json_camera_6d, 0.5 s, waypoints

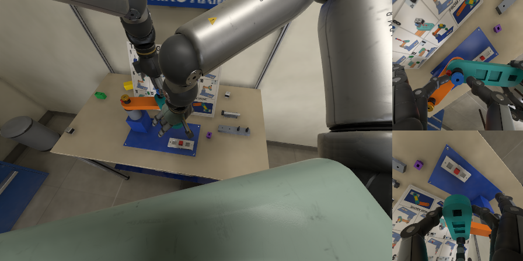R -76 -40 523, -18 22 96, -85 45 -26, 51, tips 0 -36 145, 23 78 145, 0 33 146, -23 78 145. L -148 -163 548, 1 50 87, 56 72 -42, 32, tips 0 26 145, 23 -101 131, 0 -24 146, -23 -101 131. Base. Camera 1482, 0 -50 -86
{"right": {"position": [-0.076, -0.040, 0.523], "rotation": [0.492, 0.864, -0.105, -0.852, 0.453, -0.263], "gripper": 0.051, "thumb": [0.000, -0.036, 0.145], "index": [0.023, 0.078, 0.145], "middle": [0.000, 0.033, 0.146], "ring": [-0.023, 0.078, 0.145]}, "left": {"position": [-0.148, -0.163, 0.548], "rotation": [0.830, -0.485, 0.274, 0.557, 0.718, -0.417], "gripper": 0.032, "thumb": [0.000, 0.026, 0.145], "index": [0.023, -0.101, 0.131], "middle": [0.000, -0.024, 0.146], "ring": [-0.023, -0.101, 0.131]}, "base": [0.000, 0.000, 0.000]}

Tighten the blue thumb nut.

{"right": {"position": [-0.075, -0.040, 0.523], "rotation": [0.490, 0.865, -0.106, -0.853, 0.451, -0.261], "gripper": 0.036, "thumb": [0.000, -0.024, 0.143], "index": [0.023, 0.078, 0.145], "middle": [0.000, 0.015, 0.142], "ring": [-0.023, 0.078, 0.145]}, "left": {"position": [-0.149, -0.164, 0.549], "rotation": [-0.081, -0.864, 0.497, 0.997, -0.070, 0.041], "gripper": 0.032, "thumb": [0.000, 0.026, 0.145], "index": [0.023, -0.103, 0.128], "middle": [0.000, -0.024, 0.146], "ring": [-0.023, -0.103, 0.128]}, "base": [0.000, 0.000, 0.000]}
